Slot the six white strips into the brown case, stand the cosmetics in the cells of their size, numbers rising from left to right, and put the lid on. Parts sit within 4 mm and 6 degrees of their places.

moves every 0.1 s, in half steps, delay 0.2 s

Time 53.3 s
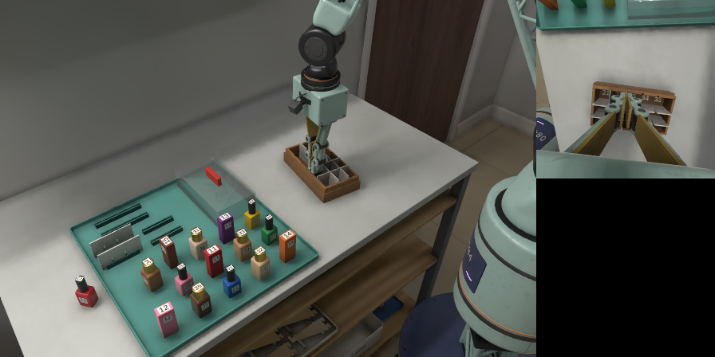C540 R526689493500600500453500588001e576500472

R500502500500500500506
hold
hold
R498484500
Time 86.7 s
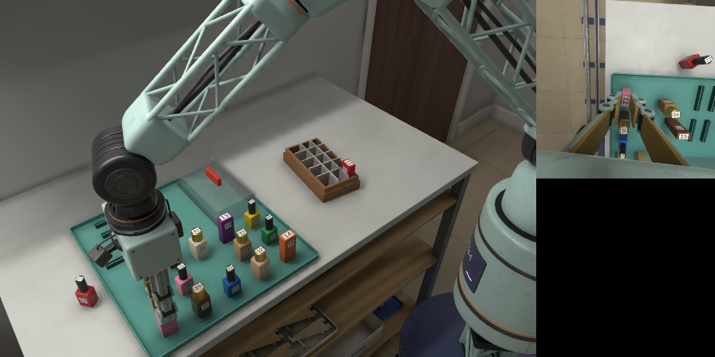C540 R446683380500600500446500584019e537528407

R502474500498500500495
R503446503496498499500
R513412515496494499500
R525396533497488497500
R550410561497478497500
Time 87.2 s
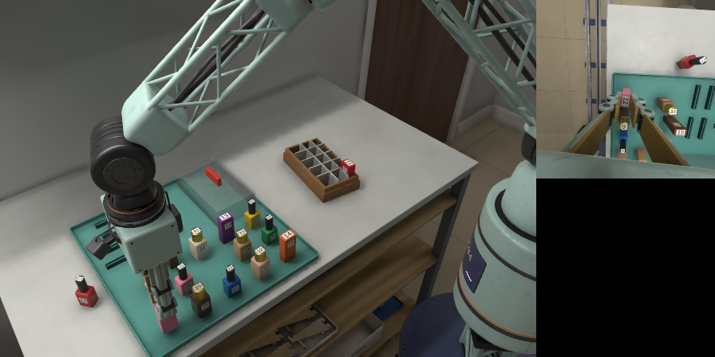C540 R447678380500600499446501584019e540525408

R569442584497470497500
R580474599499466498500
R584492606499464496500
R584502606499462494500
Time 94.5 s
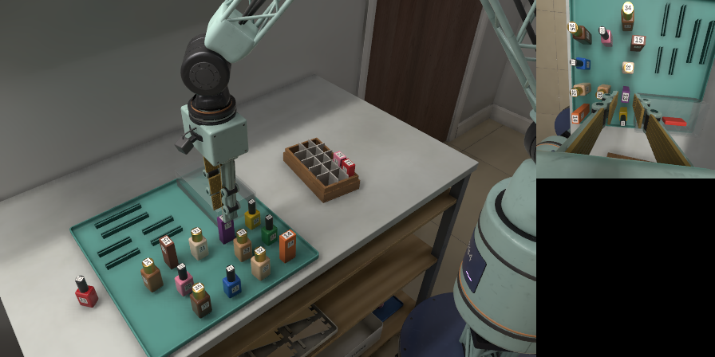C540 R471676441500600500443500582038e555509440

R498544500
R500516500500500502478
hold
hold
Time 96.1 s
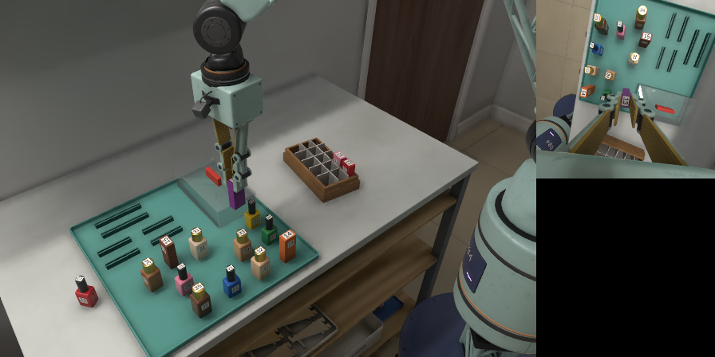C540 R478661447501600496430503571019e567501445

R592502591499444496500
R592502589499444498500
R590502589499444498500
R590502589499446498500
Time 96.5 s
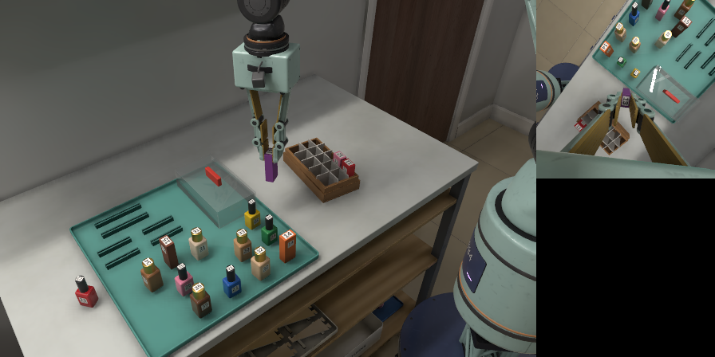C540 R497658467502600491407505536019e581495455

R588504588497446497500
R590504589496444499500
R589508586498446500500
R580510580500452500500
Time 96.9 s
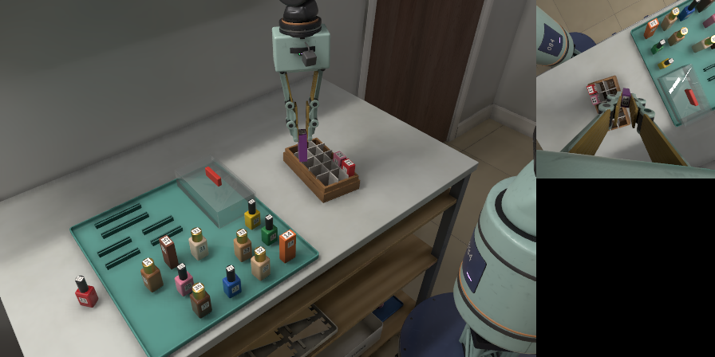C540 R519658489504599488401503489019e591492464

R567514567502460500500
R547516546504472499500
R527516525504482499500
R510510509
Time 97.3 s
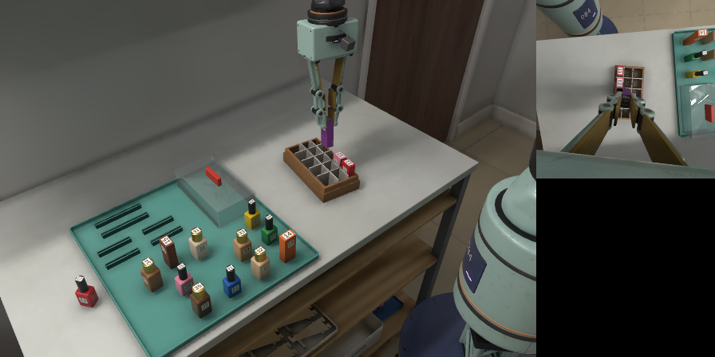C540 R534660505504599486409498457019e598491472

hold
R500500500
hold
R500508500
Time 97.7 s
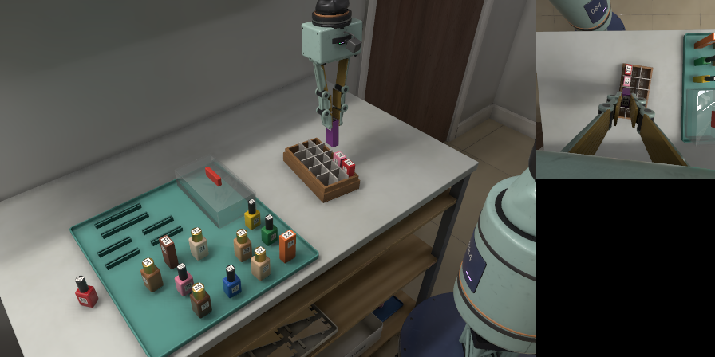C540 R537662507506599489412500453019e598491473

R500526500
R502538500
R502534500
R504524499
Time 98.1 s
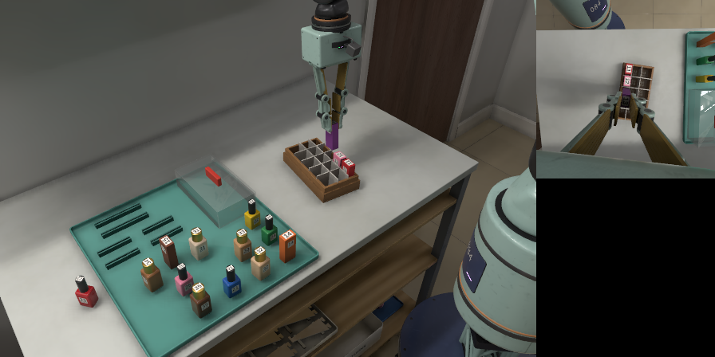C540 R537666507506599488412500453019e597492475

R502516500
R500510502
R495506503
R495506503
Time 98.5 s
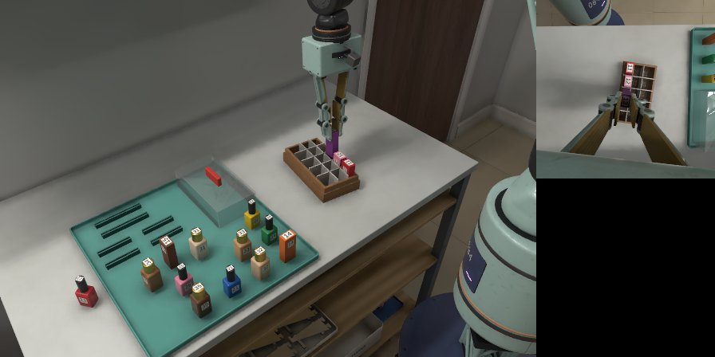C540 R537671507506599488412500453019e593494477

R496508499502500500500
R499514494507500504500
R505524489515500508500
R509532488517500508500
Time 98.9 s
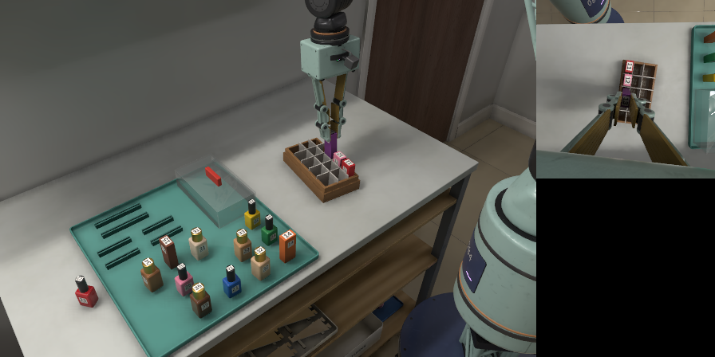C540 R536673507506599489412500453019e591494478

R509538490513500507500
R503536495
R500530498502500500500
R500520500
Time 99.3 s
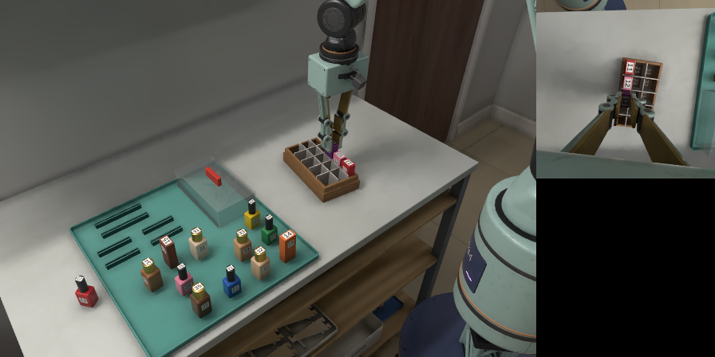C540 R538679505500600499412500453019e590494475

R500508500
hold
hold
R500502500500500500510
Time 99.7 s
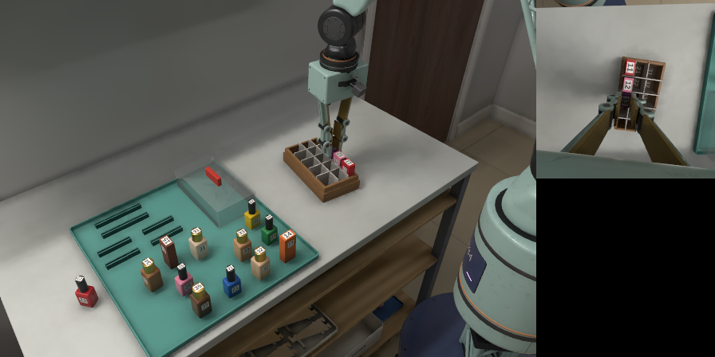C540 R538684505500600500412500453019e587496476

R500502500500500500508
hold
hold
R500490500
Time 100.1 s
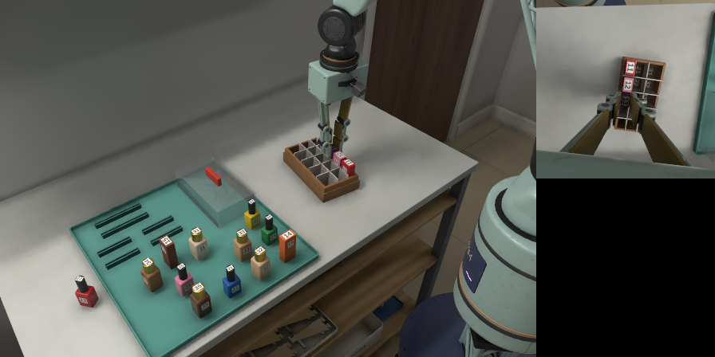C540 R538684505500600500412500453023e587496476

R500466500
R499446496500502500500
R493448484500508500500
R482464461500520500511
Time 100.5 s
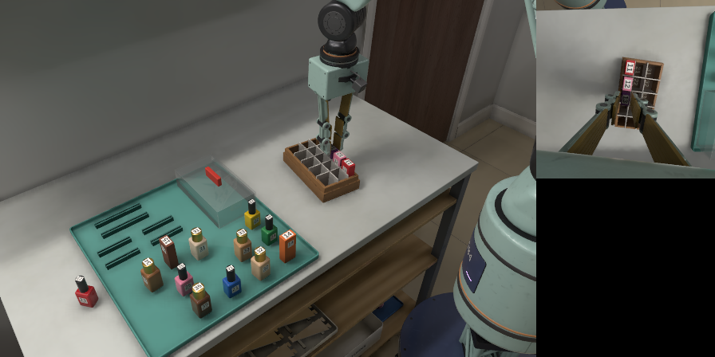C540 R538679505500600500412500453027e590494475

R468482425500538500500
R460494400498550500500
R455500393498552500500
R455502393498552501500
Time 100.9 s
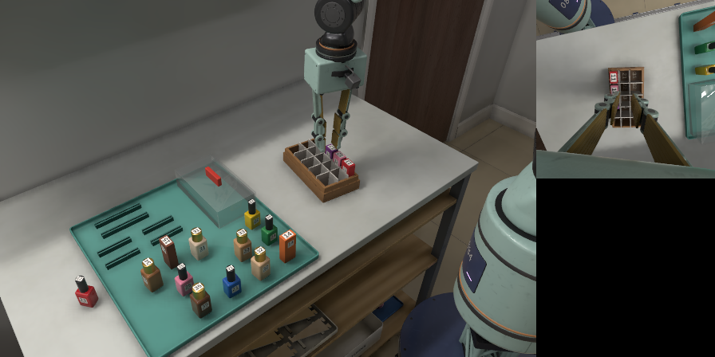C540 R533672493500600501404500473036e595490466

R456502391495554503500
R455500393495554503500
R455500393495552503500
R456502391493552503500
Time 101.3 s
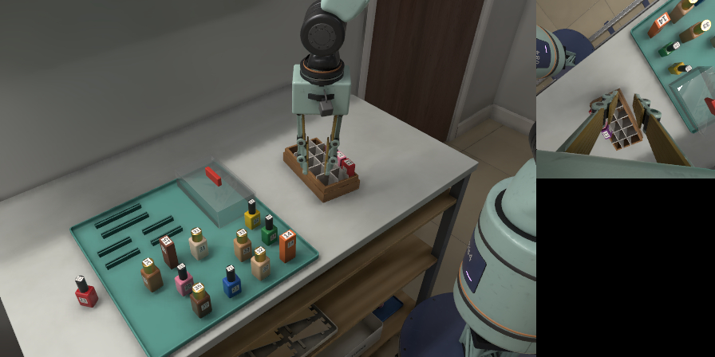C540 R523672469501600503401500514038e590491454

R456504391493554503500
R454506391493554503500
R457508395494552501500
R462510409494546501500
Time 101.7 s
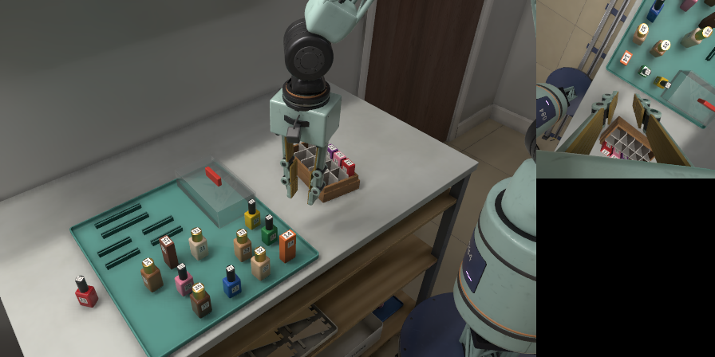C540 R514672446500600503415499552038e584492443

R473514432493534503500
R481514457493520503500
R491510477495510503500
R496506493496504501500
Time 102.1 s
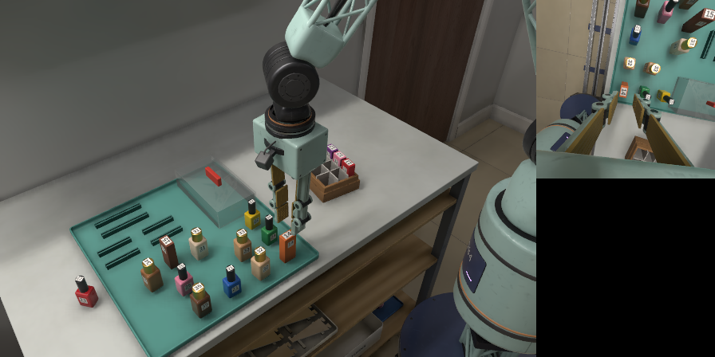C540 R506675428501600502435499576038e577496434

hold
hold
R500504500
R500528500
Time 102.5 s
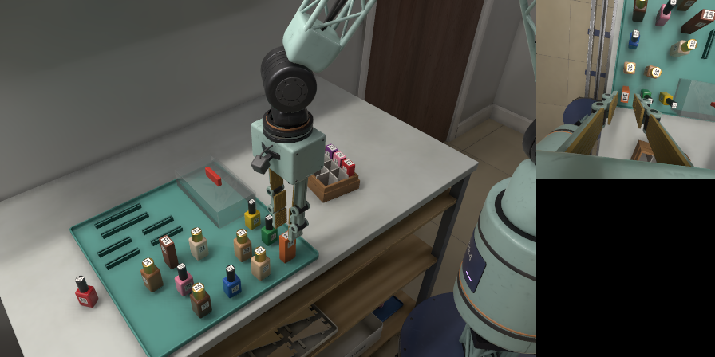C540 R506676426500600500437500578038e576497433

R500548498
R500540498
R502516500500500502478
R502502500
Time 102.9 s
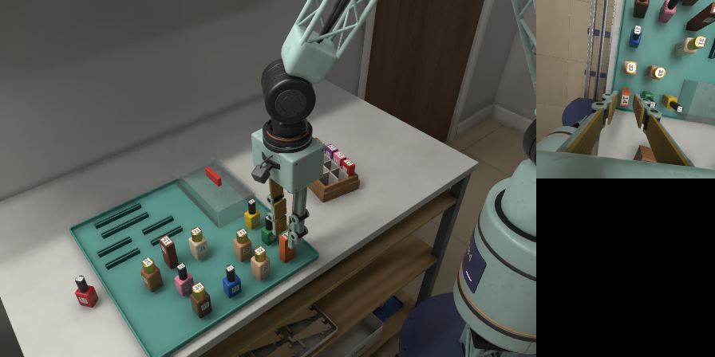C540 R506683426501600500437500578038e571499433

R500500500
hold
hold
hold
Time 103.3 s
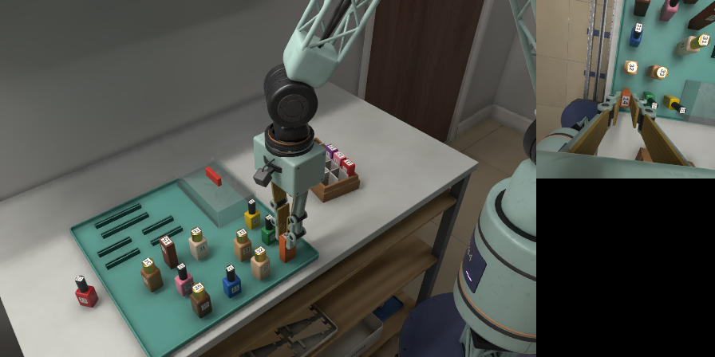C540 R506684426500600500437500578019e570500433

R500496500
R500474502499500498495
R501448506497498497500
R510420529497488497500
R518410555495476497500
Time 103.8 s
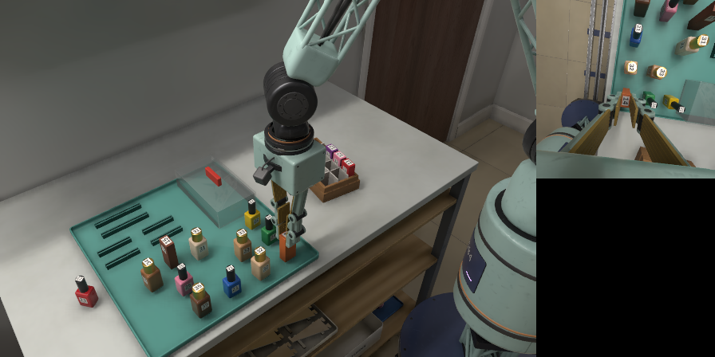C540 R506683426500600500437500578019e572499433

R528422584494464499500
R531446604496454499500
R535468615499450498500
R534480617499450498500
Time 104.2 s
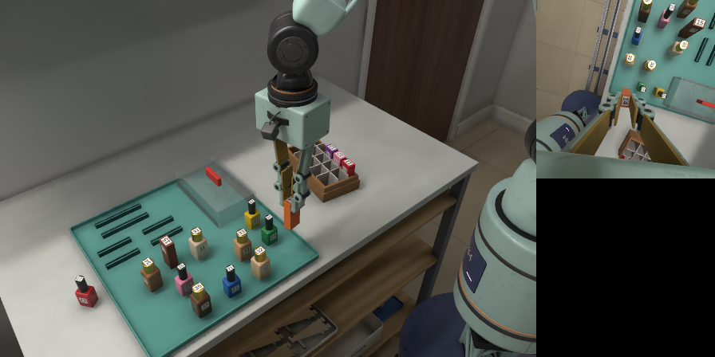C540 R509664437501600495424504565019e587491441

R534492617500450498500
R537496615500448500500
R537500615500448500500
R536502617500448500500
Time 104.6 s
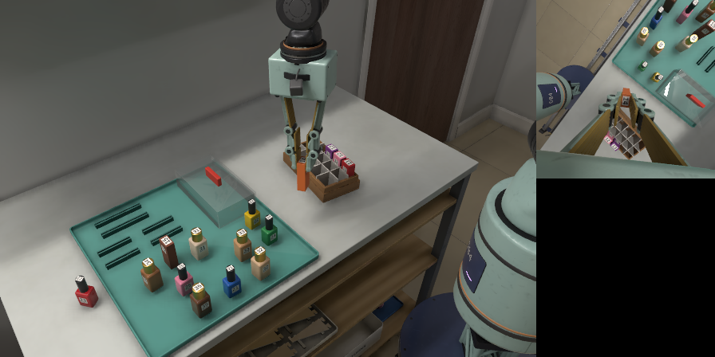C540 R516658462502600490405505532019e594489453

R536504619500448500500
R537506622500448500500
R538508618500448502500
R535512607501454502500
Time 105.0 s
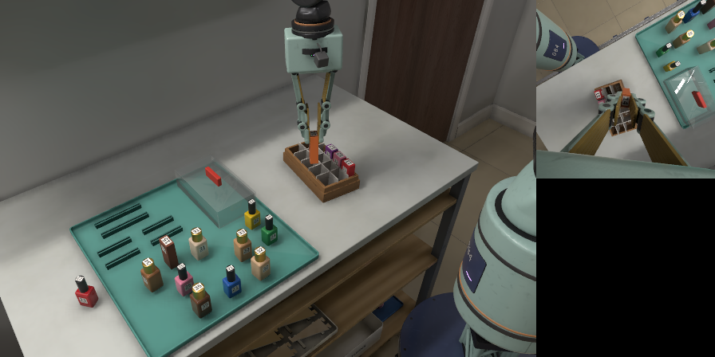C540 R524658488504599487400503493019e596490464

R529514589503462503500
R518516562506472501500
R510516535504484499500
R503510513
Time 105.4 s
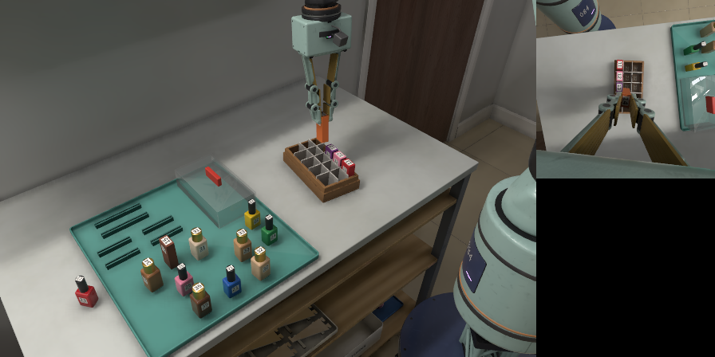C540 R531660511505599486409499459019e596492476

hold
hold
R502520500502498500500
R502538500
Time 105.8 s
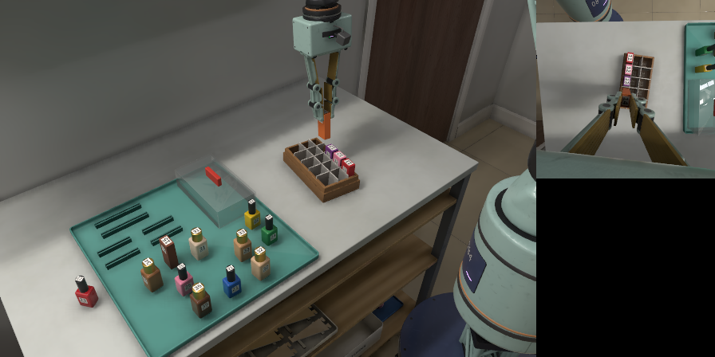C540 R532662515506599488412500453019e594493479

R502540500500500500500
R504528501
R502518499
R500512500
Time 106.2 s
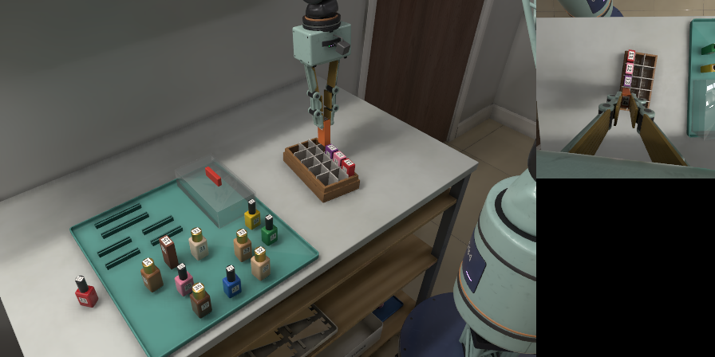C540 R532668516507599488412500452019e591495481

R498506501
R495504505
R496508501502500500500
R499512496505500503500
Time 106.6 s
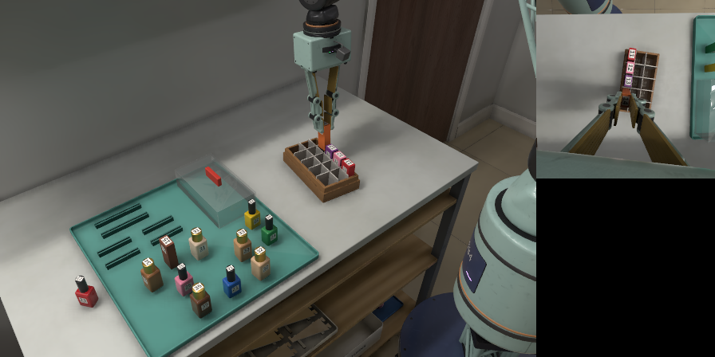C540 R533671516506599489412500453019e589496482

R505520489513500507500
R509528488516500510500
R507538489515500508500
R504540493509500504500
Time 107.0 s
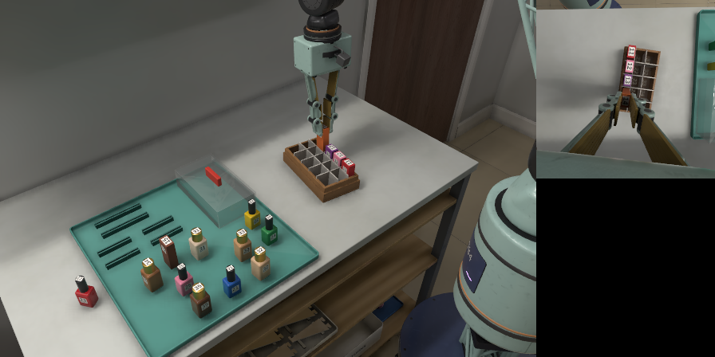C540 R532674515504600493412500453019e589496481

R501534496
R502522500
R500510502
hold
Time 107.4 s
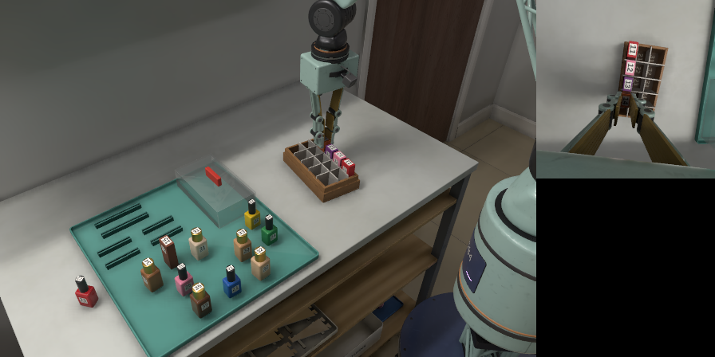C540 R534683513500600500412501453019e586497480

hold
R500502500500500500510
R500502500500500502508
hold
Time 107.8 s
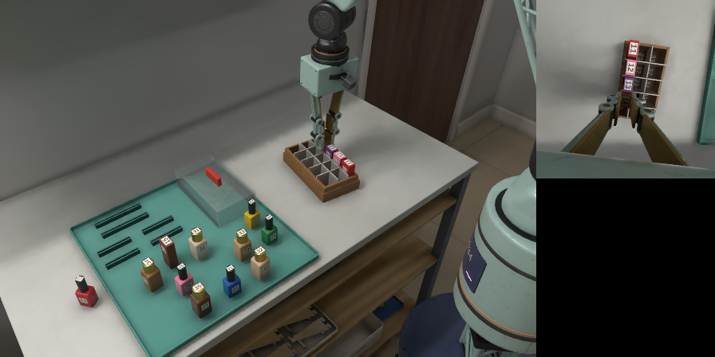C540 R534684513500600500412500453019e585498481

R500500500500500500500
R500486500
R500460500
R493444494
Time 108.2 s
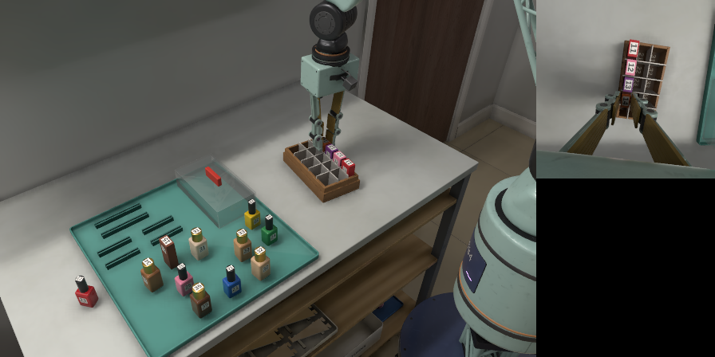C540 R534684513500600500412500453027e585498481

R483448484
R463468465499498498511
R436486438498494500500
R414500418500494500500
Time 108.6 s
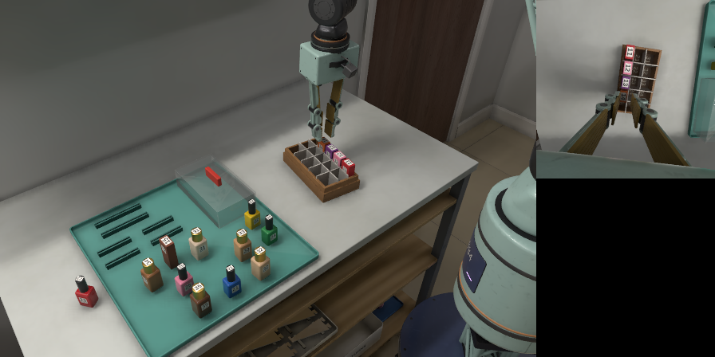C540 R533675512499600500412500453027e591494475

R408502411500494500500
R406502410498494501500
R406502410495494503500
R406502408495494503500
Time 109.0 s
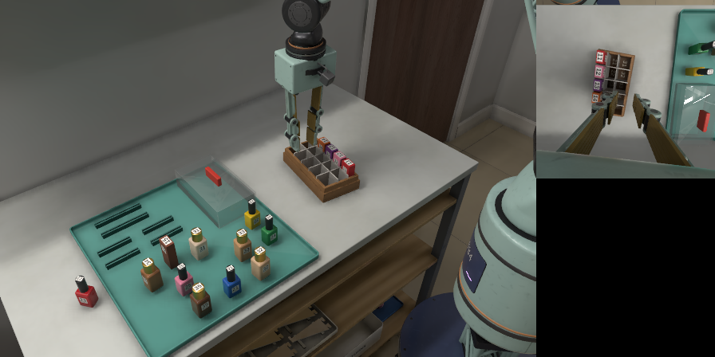C540 R518672498501600501414501450038e583495467

R404502408497494503500
R407502406497494503500
R406502408495494503500
R406502410495494503500
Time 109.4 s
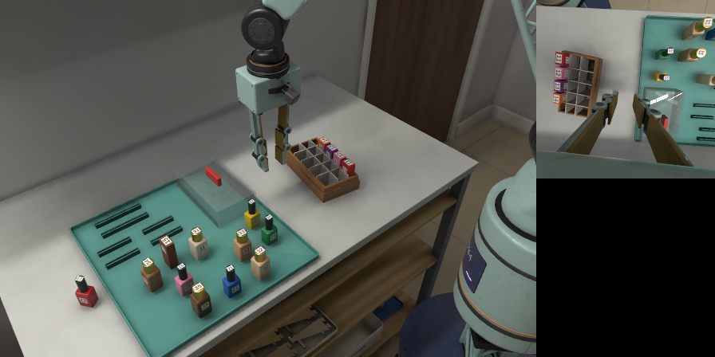C540 R498672479502600502416502446038e571500457

R404502408495492505500
R406502408495492505500
R406504410497494503500
R406506408497494503500
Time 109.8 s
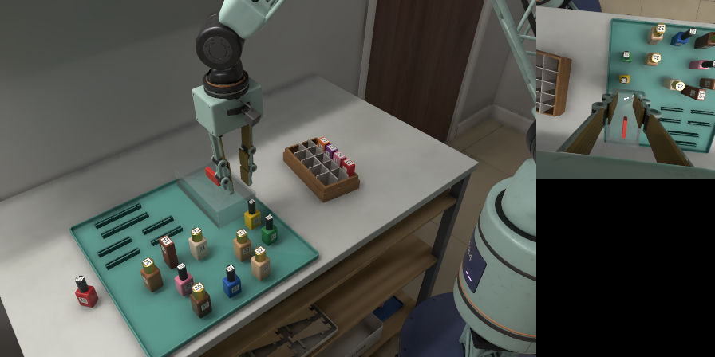C540 R477672459502600502418503442038e559506448

R406506408497494503500
R413508416497494503500
R423512427
R441514443497496505500
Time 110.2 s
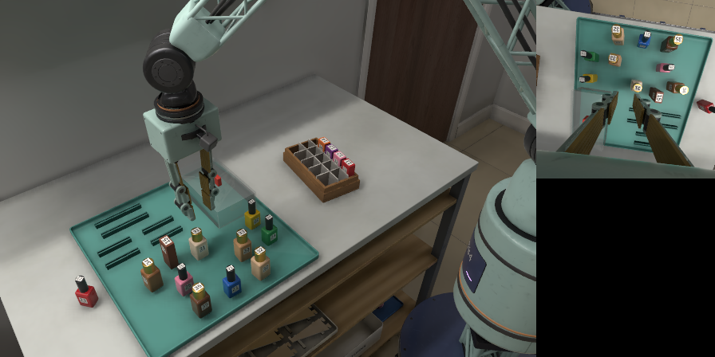C540 R455672436502600502422503438038e546515438

R461516464
R480512481
R492508492
hold
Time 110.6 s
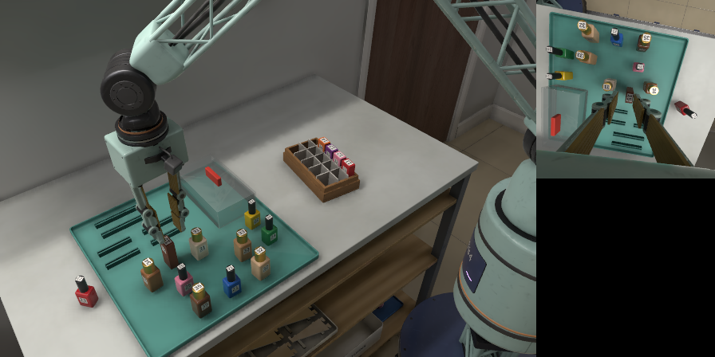C540 R443674424502600501423502436038e538524431

hold
hold
R500526502
R500550502500498500500
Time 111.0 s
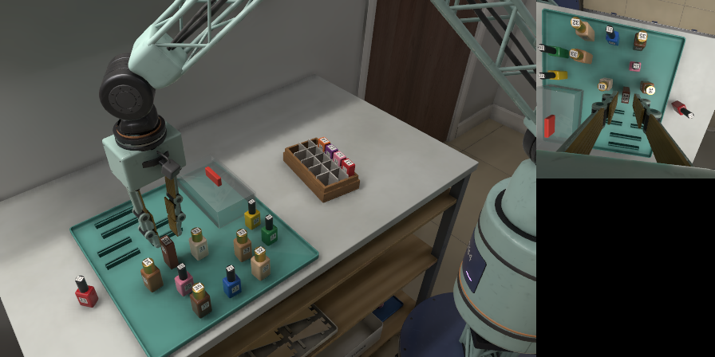C540 R441676423500600500423500436038e537524431

R500544500
R500518500500500500478
R500502500
hold
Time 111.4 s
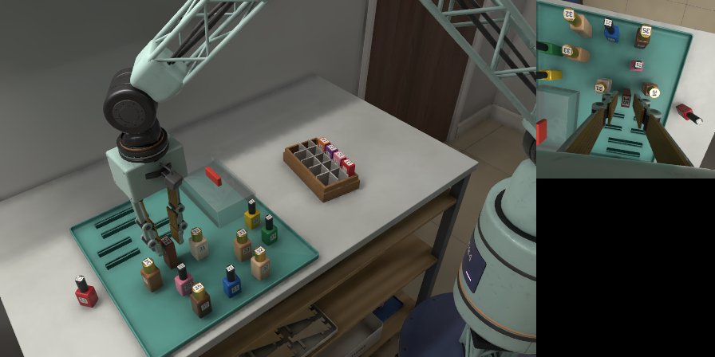C540 R441683423501600500424501435038e534527431

hold
hold
hold
R500496500
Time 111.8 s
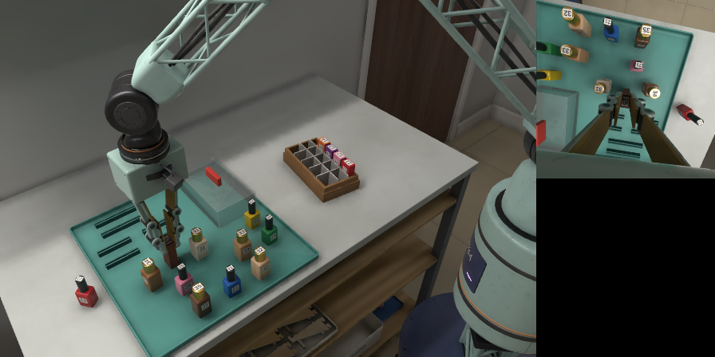C540 R441684423500600500424500435019e534527431

R500474500500500500495
R501446502
R511414513
R524398528500502500500
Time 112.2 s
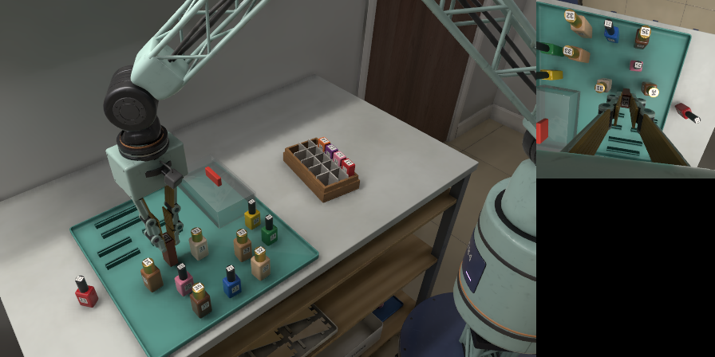C540 R441682423500600500424500435019e535526431

R551406555498504500500
R572434578499504498500
R585462594499506496500
R588476598501506496500
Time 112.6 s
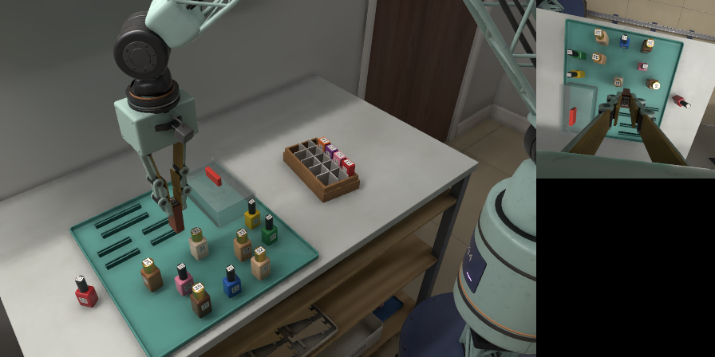C540 R449660432498600500423499436019e548514435

R589490601503506495500
R591496601503506495500
R591500601503506495500
R591500601503508497500
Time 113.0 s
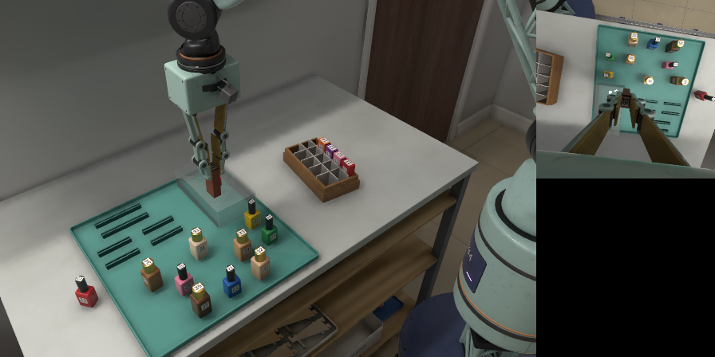C540 R465655450498600498420498440019e564503446

R591502601503508497500
R591502601503506495500
R592502599503506495500
R592502599505506495500
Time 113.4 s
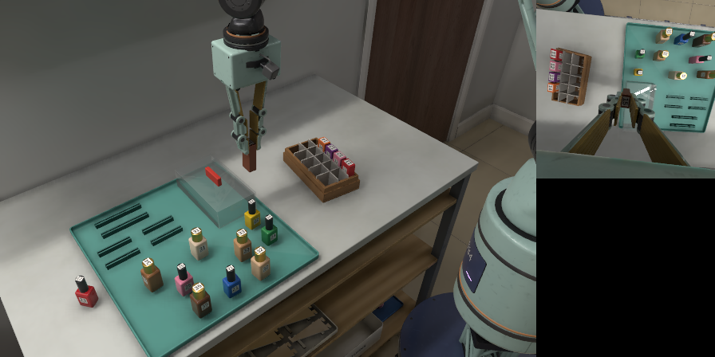C540 R485655472498600498417497444019e577497455

R593502602505506497500
R592504599503506497500
R592506599503506495500
R590510599505506495500
